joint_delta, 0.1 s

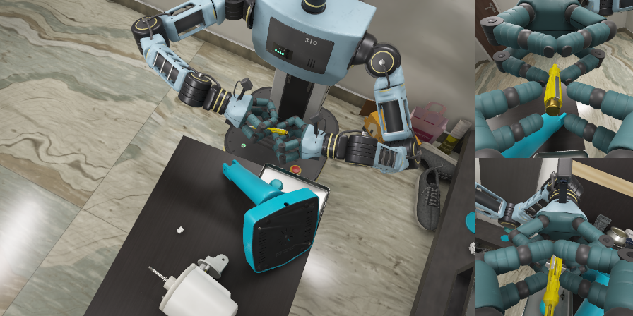R joints 83 37 -68 101 -40 47 -158, 438 73 230, -13 97 -20, 93 19 30, 0, tips 19 -7 108, 19 7 108, -19 12 109, -19 -13 109. L joints 40 38 -14 117 -75 71 -135, 451 67 199, 15 -96 -25, -96 -8 -28, 20, tips 19 18 109, 19 -18 109, -19 -18 109, -19 18 109. Torso joints 449. Camera 1023 210 1157, -44 -17 -88, -46 89 5

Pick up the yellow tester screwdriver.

Rt500501499i500498499m500497498r500503499 L502496493501493495503501t500500500i500500500m500500500r500500500
